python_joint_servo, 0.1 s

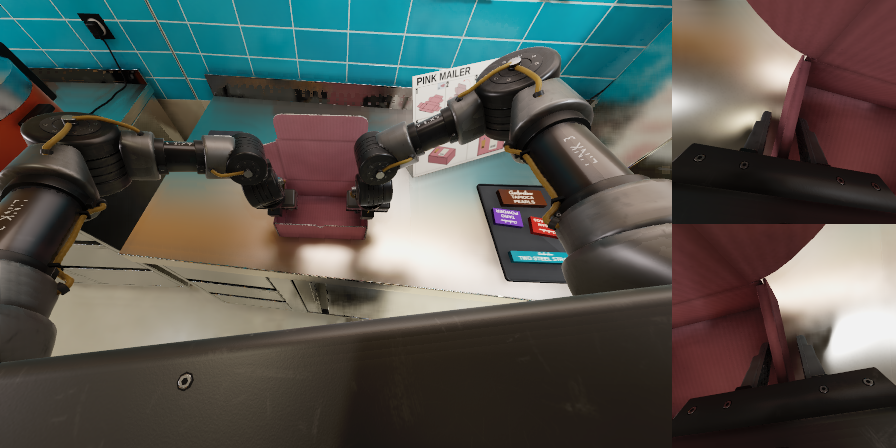R joints 87 13 -121 104 -62 -30 9, 516 -136 30, 35 -5 -94, -15 -99 0, 36. L joints 80 17 -109 96 -61 -34 -22, 554 106 30, 39 -5 -92, -12 -99 0, 36. Torso joints 835. Base. Camera 116 -7 652, 50 -5 -86, -11 -99 0
right.servo_j([1.518, 0.230, -2.116, 1.809, -1.091, -0.528, 0.149])
right.gripper.move(0.036)
left.servo_j([1.391, 0.291, -1.896, 1.677, -1.068, -0.586, -0.376])
left.gripper.move(0.036)
torso.move(0.835)
base.move(0.000, 0.000, 0.000)

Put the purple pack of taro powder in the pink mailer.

right.servo_j([1.597, 0.221, -2.097, 1.960, -1.192, -0.543, 0.308])
right.gripper.move(0.040)
left.servo_j([1.449, 0.306, -1.895, 1.797, -1.135, -0.599, -0.269])
left.gripper.move(0.039)
